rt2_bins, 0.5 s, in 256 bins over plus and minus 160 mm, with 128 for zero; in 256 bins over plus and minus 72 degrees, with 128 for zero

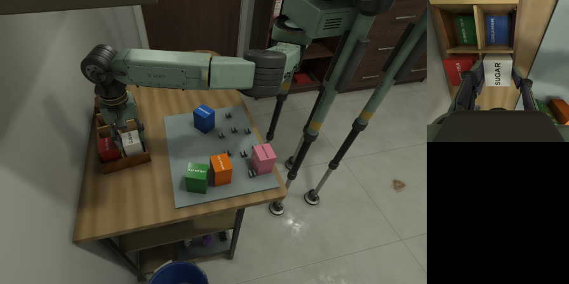R 800 165 884, 0 0 -100, -99 -10 0, 54. Base. Camera 681 687 1410, -17 -64 -75, -97 26 1

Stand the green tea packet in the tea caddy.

0 123 133 149 128 128 132 140 128 128 128
